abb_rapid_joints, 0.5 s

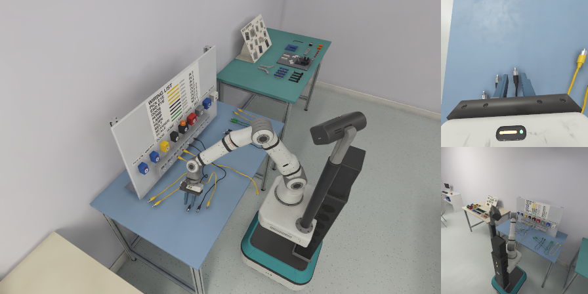R joints -32 27 103 38 44 -93, 488 378 51, -7 47 -88, 99 15 0, 27. Torso joints 349. Base. Camera -20 948 1254, 34 -60 -72, -87 -49 0
MoveAbsJ [-31.6,26.9,103.5,38.4,44.5,-93.4], vmax, fine, tool0;
g_MoveTo 27.0;
Set_torso [348.9];
Set_base [0.0,0.0,0.0];

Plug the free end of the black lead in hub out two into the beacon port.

MoveAbsJ [-31.3,30.0,104.4,41.0,42.0,-98.0], vmax, fine, tool0;
Set_base [-0.1,0.0,0.0];
